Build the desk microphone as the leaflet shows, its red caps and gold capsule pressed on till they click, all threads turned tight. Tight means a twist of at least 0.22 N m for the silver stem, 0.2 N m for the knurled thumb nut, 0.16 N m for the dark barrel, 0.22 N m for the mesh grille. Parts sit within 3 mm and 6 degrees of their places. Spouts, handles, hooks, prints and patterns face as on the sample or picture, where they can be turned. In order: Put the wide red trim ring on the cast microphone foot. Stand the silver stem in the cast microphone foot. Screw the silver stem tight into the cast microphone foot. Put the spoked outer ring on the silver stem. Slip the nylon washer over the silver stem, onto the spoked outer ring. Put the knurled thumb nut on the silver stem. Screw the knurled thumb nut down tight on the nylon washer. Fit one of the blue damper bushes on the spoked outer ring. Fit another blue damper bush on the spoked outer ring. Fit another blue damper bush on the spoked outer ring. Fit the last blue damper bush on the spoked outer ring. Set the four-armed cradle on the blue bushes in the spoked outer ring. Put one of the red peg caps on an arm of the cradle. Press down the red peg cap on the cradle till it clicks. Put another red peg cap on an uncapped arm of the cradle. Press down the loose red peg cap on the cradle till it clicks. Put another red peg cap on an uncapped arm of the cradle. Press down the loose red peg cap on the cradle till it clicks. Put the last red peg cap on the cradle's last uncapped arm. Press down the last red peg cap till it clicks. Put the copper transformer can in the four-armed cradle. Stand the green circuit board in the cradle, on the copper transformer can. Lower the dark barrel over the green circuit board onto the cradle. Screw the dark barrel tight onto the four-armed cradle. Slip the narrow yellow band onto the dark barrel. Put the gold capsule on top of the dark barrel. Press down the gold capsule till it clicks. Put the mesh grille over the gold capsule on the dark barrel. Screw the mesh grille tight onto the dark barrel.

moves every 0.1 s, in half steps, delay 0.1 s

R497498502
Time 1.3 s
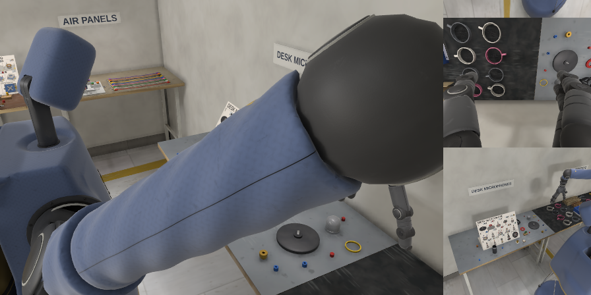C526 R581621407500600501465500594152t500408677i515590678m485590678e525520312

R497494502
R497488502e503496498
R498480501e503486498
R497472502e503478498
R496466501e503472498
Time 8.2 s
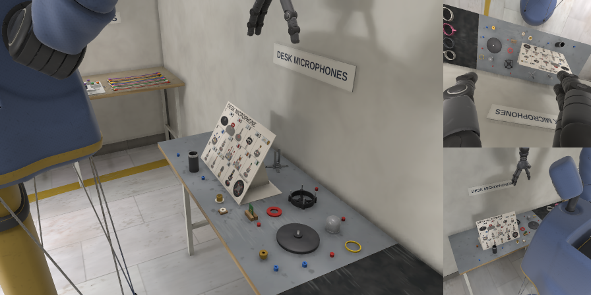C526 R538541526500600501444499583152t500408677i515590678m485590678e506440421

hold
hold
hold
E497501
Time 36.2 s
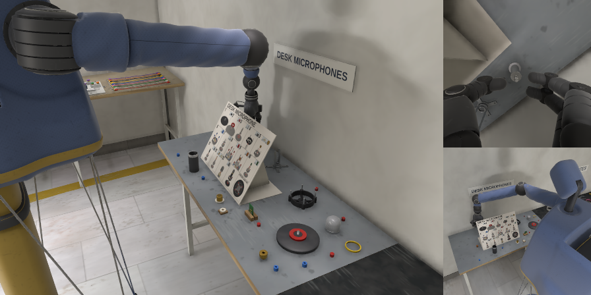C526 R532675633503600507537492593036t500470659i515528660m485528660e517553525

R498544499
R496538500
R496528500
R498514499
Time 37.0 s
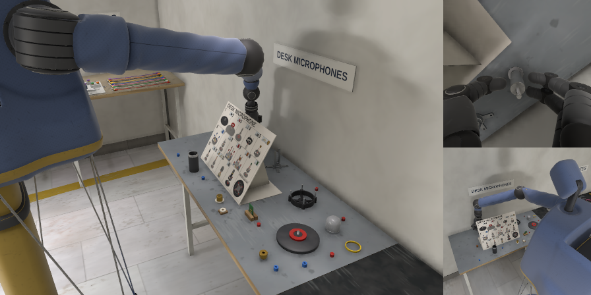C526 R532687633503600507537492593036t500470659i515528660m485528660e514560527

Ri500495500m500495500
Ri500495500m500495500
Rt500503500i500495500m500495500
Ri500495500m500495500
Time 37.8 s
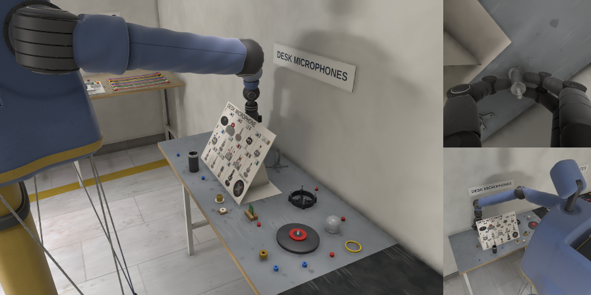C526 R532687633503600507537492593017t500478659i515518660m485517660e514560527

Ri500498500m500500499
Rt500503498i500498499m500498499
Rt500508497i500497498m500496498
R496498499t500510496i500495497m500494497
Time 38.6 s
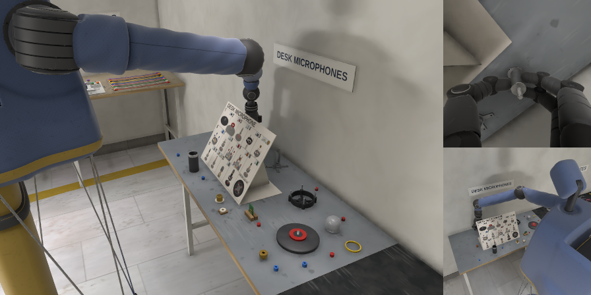C526 R532687633503600507537492593014t500479658i515515660m485516660e515560527

R497490501
R498478499500498500500
R499460497500488500500
R501444492500476500500
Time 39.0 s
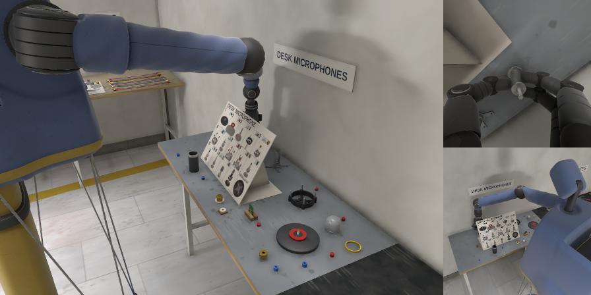C526 R532684633503600508535492593013t500480658i515515660m485516661e515559526

R510432472500458500500e527444478
R521432448500444500500
R534444425499434502500
R542458409499430502500
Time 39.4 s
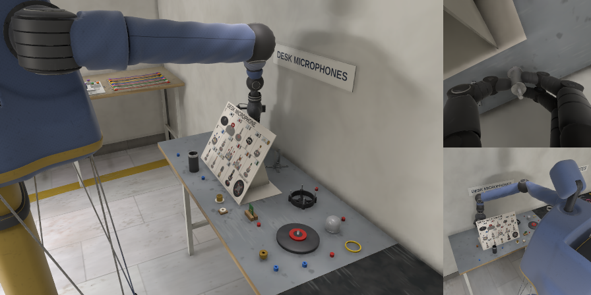C526 R535671626501600508503492600013t500480658i515515660m485516661e522547519

R544468403499428502500e540450427
R543470403499428502500e533446429
R542468405500428500500e531446435
R543468403498430499500e525446439
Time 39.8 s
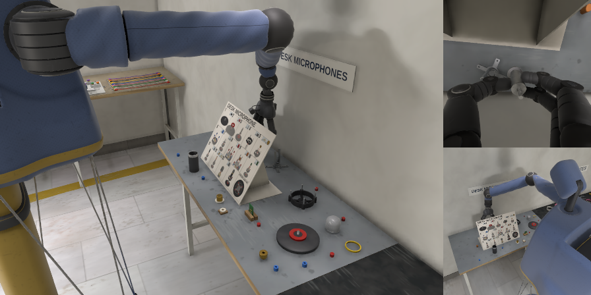C526 R545665606496600508453492588013t500480658i515515660m485516661e531535503

R543468403497430501500
R543470403497428501500
R544466405499428502500
R542468405499430502500
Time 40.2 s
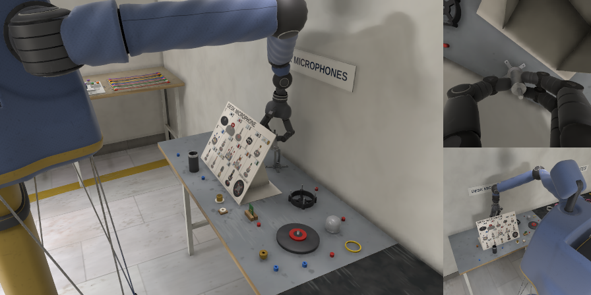C526 R554659585494600505415492553013t500480658i515515660m485516661e536523488

R542468405500430500500e512468440
R542468405500428500500t500508497i500492496m500492496e510478444
R542468405498428499500e510490438
R537470405498430499500e511500431
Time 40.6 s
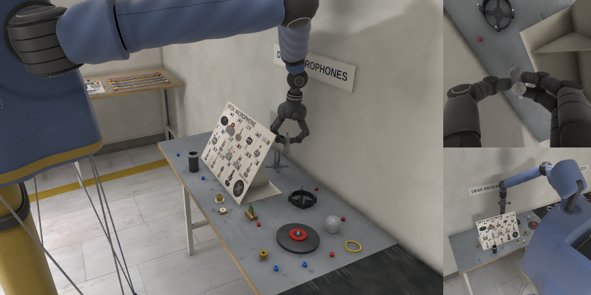C526 R563653565492600501400492504013t500480659i515515660m485515661e539515474

R533472401500430500500e509498431
R525474398499428502500e506496426
R514478394498428499500e504496427
R504482393498428499500
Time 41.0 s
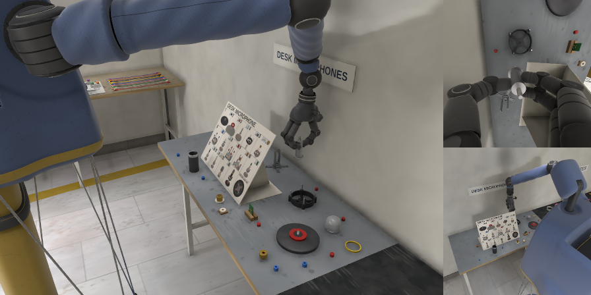C526 R570648543493600497412492454013t500480659i515515660m485515661e541513457

R495486394500430500500e498492418
R486488394499430502500e496502407
R478494392497428501500e492496412
R475494395500428500500e488490412
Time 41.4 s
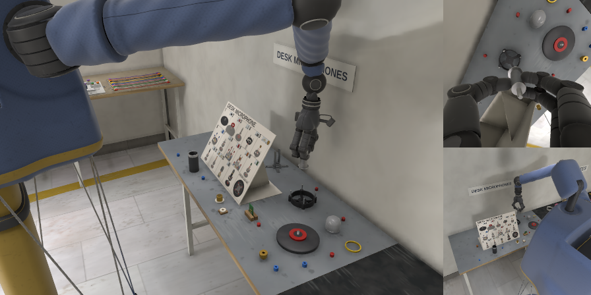C526 R569646520496600494446493416013t500480659i515515660m485515661e540510437

R471496395500430500500e485506403
R469498395500430500500e481514397
R469506395497428501500e479516402
R472514398497428501500e476534399
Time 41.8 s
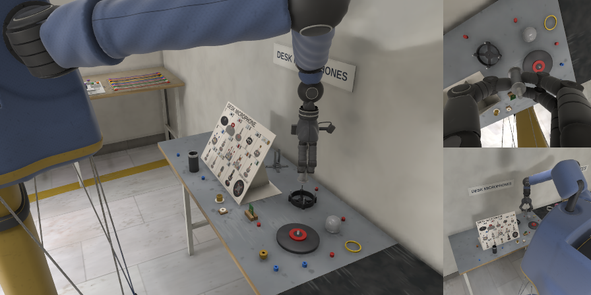C526 R564647498500600493495493400013t500480659i515515660m485516661e537510415

R473534407499428502500e474548403
R476554416500430500500e473560411
R481566435500434500500e480556439
R485574454500440500500
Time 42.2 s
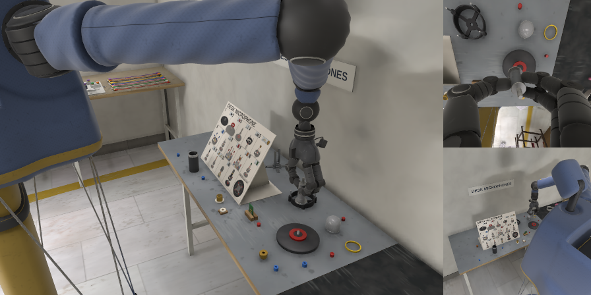C526 R559656479504600493545492411013t500480659i515515660m485516661e531518395

R490570475500448500500e492550476
R492560488500458500500e497552486
R494546493500470500500e499532497
R496534499501482498500t500507497i500492495m500491495e503520503
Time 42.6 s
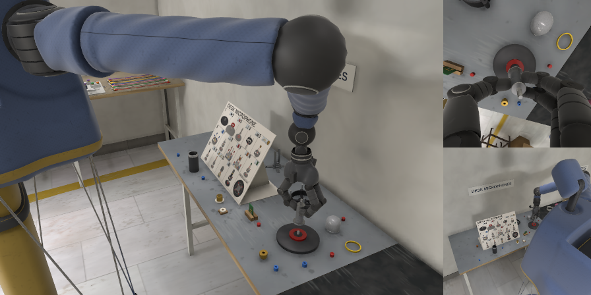C526 R558669474505600494571492430013t500480659i515515660m485515661e529528389

R497522501501490498500e502516501
R497510501e500512500
R498504499e501506498
R496502499e500506500
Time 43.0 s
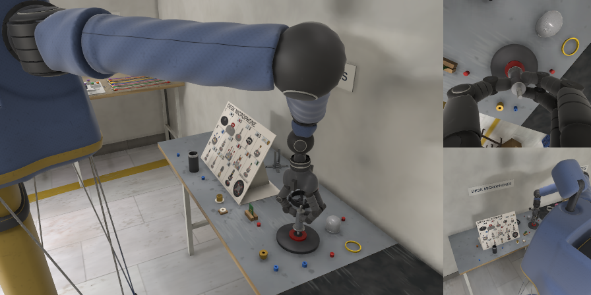C526 R558675473506600495577492437013t500480659i515515660m485515661e530531390

Re500502500
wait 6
R497498501
R497500501498500499500
R497504501
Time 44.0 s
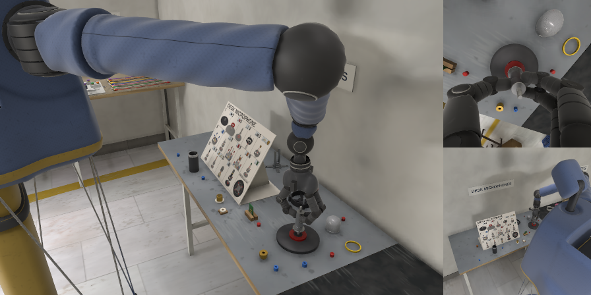C526 R558676473506600495577492437013t500480659i515515660m485515661e530531390

R497506501498500499500
R496506500
R497506501
R497506501
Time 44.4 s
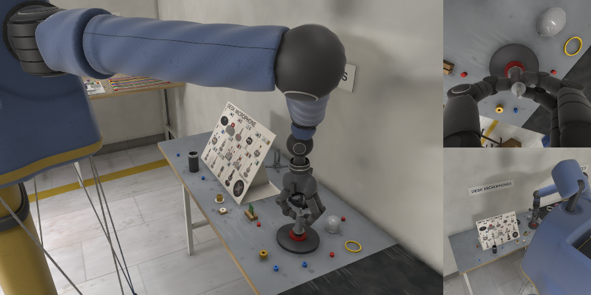C526 R558678473506600493577491437013t500480659i515515660m485515661e530532392

R497506501
R497504501
R497504501
R497496501
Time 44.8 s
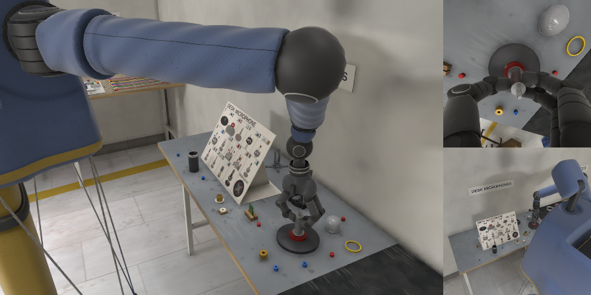C526 R558680473507600493577491437013t500479659i515515660m485515660e531533392

hold
hold
hold
hold
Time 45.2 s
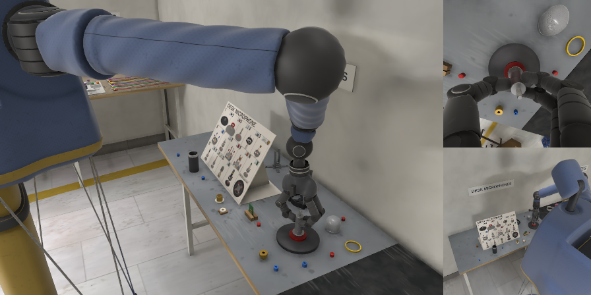C526 R558680473507600493577491437013t500479659i515515660m485515660e531533392

hold
R499496502500532500500
R500498500500566500500
R500498500498590499500
R500498500498600499500e505516515
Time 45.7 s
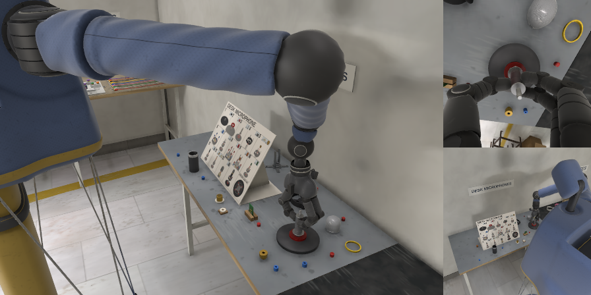C526 R558680473505600492561491422013t500479659i515515660m485515660e531534393

R501498498500604500500
R501498496500606500500
R502498494498606499500
R502498494498608499500e496514492
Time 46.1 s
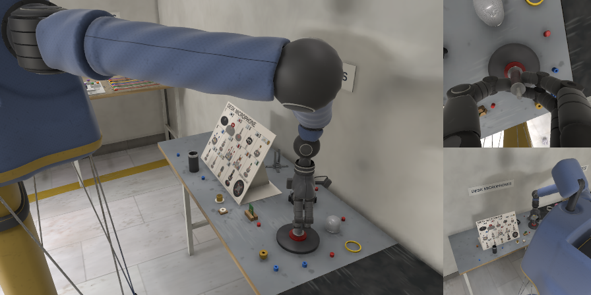C526 R558680473497600491484491402013t500479659i515515660m485515660e531537393

R502498494500608500500
R500496494500608500500
R499498491498606499500
R499498491498606499500e486514474
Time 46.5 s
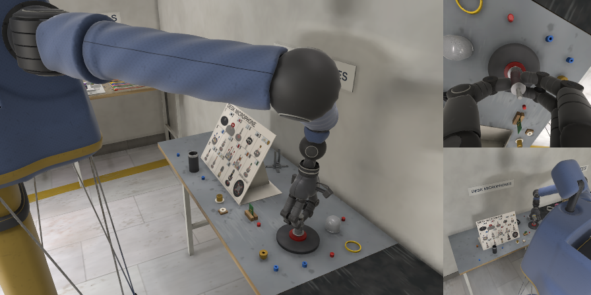C526 R558680473492600496420491441013t500479659i515515660m485515660e529540390

R496498492500606500500e486512474
R496498492500606500500
R495498492500604500500
R495498492498604499500
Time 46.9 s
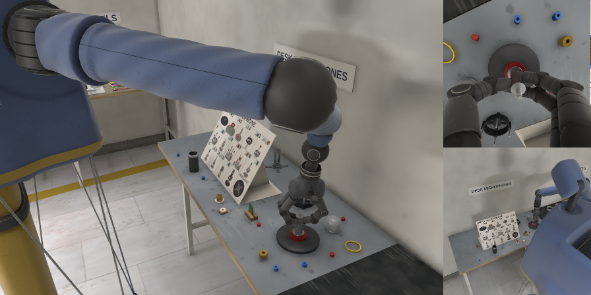C526 R558680473491600503401491512013t500479659i515515660m485515660e526543384

R493498491498602499500e484510473
R492498493500602500500e484504473
R491498495500600500500
R489498494500600500500
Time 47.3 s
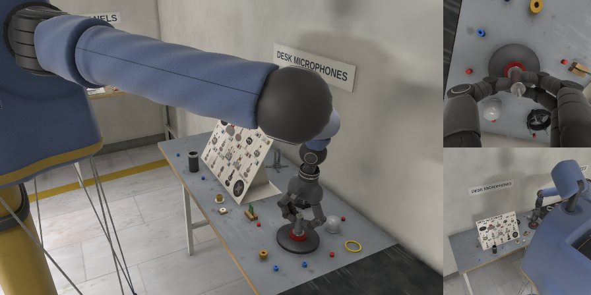C526 R558680473495600508435491575013t500479659i515515660m485515660e523545378

R489498494499598502500
R491498497499596502500t500507498m500491494
R490498498500596500500e493508491
R490498498498596499500e496504494
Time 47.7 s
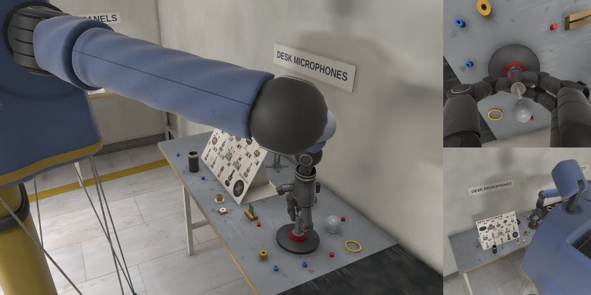C526 R558680473501600509499491600013t500479659i515515660m485515660e520547374

R491498501498596499500
R491498501500596500500
R492498504500596500500
R492498504500596500500e506512513
